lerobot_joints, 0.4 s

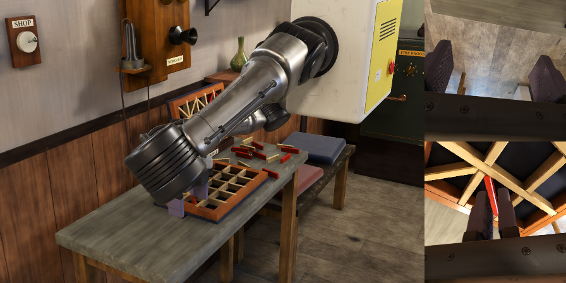R joints 40 3 -77 88 40 -95 121, 381 95 56, 1 0 -100, -69 -72 -1, 11. L joints 20 72 -58 140 51 -82 66, 260 301 139, 0 -1 -100, 1 -100 1, 94. Torso joints 347. Camera -315 1119 668, 49 -80 -35, -85 -53 -1
{"right_j1.pos": 40.4, "right_j2.pos": 2.6, "right_j3.pos": -77.0, "right_j4.pos": 88.3, "right_j5.pos": 39.6, "right_j6.pos": -94.9, "right_j7.pos": 120.9, "right_grip.pos": 11, "left_j1.pos": 20.1, "left_j2.pos": 71.7, "left_j3.pos": -57.7, "left_j4.pos": 140.2, "left_j5.pos": 51.3, "left_j6.pos": -81.7, "left_j7.pos": 65.5, "left_grip.pos": 100, "t1.pos": 346.8}

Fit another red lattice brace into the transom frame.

{"right_j1.pos": 41.6, "right_j2.pos": 16.3, "right_j3.pos": -76.9, "right_j4.pos": 99.5, "right_j5.pos": 43.8, "right_j6.pos": -93.7, "right_j7.pos": 109.6, "right_grip.pos": 11, "left_j1.pos": 20.2, "left_j2.pos": 71.7, "left_j3.pos": -57.6, "left_j4.pos": 140.2, "left_j5.pos": 51.4, "left_j6.pos": -81.8, "left_j7.pos": 65.5, "left_grip.pos": 100, "t1.pos": 345.8}
